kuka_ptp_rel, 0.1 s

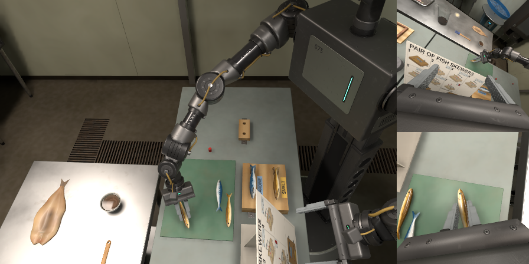R joints 73 -1 -122 32 -27 33 -115, 673 -18 37, 9 53 -84, 99 -16 1, 20. L joints 82 82 -60 130 -58 3 -56, 489 350 415, 60 -47 -64, -42 -87 25, 110. Torso joints 883. Base. Camera 788 520 1164, -24 -59 -77, -88 46 -8

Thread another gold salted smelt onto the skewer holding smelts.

R: PTP_REL {A1 2.72, A2 2.59, A3 1.82, A4 6.82, A5 -1.72, A6 -3.12, A7 1.25}
R: GRIP(15.1)
L: PTP_REL {A1 -0.02, A2 0.07, A3 -0.01, A4 -0.03, A5 0.05, A6 0.05, A7 -0.06}
